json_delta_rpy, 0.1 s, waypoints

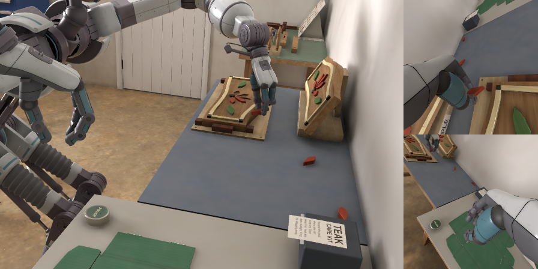R 401 -640 273, 0 1 -100, 94 35 0, 23, tips 21 36 154, 34 79 155, 9 80 155. L 791 50 85, 7 2 -100, -47 88 -1, 7, tips 22 -39 154, 23 -77 155, 9 -55 85. Camera 721 -1272 609, -9 89 -44, 99 12 6

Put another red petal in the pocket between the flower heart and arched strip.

{"right": {"position": {"x": -1.0, "y": -1.1, "z": -0.2}, "grip": 0.20, "thumb": {"thumb_x": -0.1, "thumb_y": 0.0, "thumb_z": 0.0}, "index": {"index_x": 0.0, "index_y": 0.4, "index_z": 0.0}, "middle": {"middle_x": 0.8, "middle_y": 0.4, "middle_z": 0.0}}, "left": {"position": {"x": -6.1, "y": 30.9, "z": -2.2}, "rotation": {"roll": 0.3, "pitch": -0.5, "yaw": -6.0}, "grip": 0.00, "thumb": {"thumb_x": 0.5, "thumb_y": -3.4, "thumb_z": -0.6}, "index": {"index_x": 1.1, "index_y": 3.1, "index_z": -0.5}, "middle": {"middle_x": -0.1, "middle_y": 0.0, "middle_z": -0.7}}}
